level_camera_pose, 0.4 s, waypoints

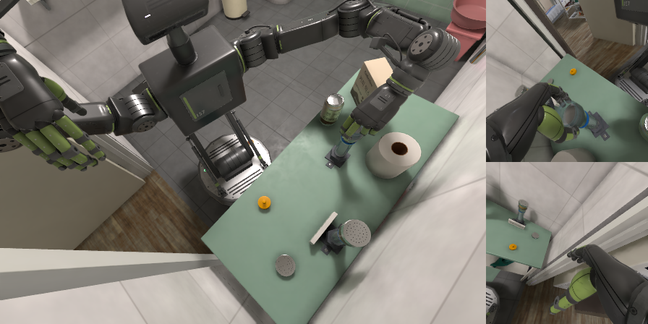R -319 293 202, 0 100 0, 53 0 -85, 96, tips 15 -12 123, 21 106 124, 4 106 125, -13 107 122, -28 104 102. L 239 552 324, 0 100 -1, 80 1 59, 50, tips 15 -13 124, 24 -78 125, 6 -77 125, -10 -43 56, -22 -41 51. Camera 743, -12 91 40, 99 14 0
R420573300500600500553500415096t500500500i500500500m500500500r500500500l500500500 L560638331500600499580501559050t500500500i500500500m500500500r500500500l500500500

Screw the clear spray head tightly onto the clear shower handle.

R421573300500600500553500415096 L560639331500600499573501568060t500506500i500494500m500495500
